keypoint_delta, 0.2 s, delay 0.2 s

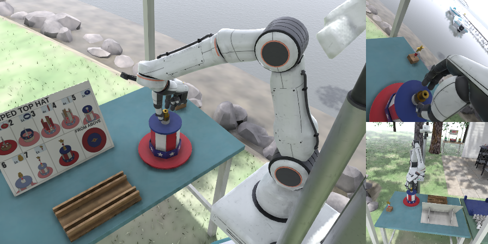R -31 836 969, 0 100 0, 44 0 90, 49, tips 21 31 177, 33 101 178, 9 102 178, -14 57 92, -31 57 82. Base. Camera 1857, 3 68 74, 100 -4 0

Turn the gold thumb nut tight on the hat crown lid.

R501500500505499511494499489t500509500i500491500m500492500r500500501l501499503 B500500500
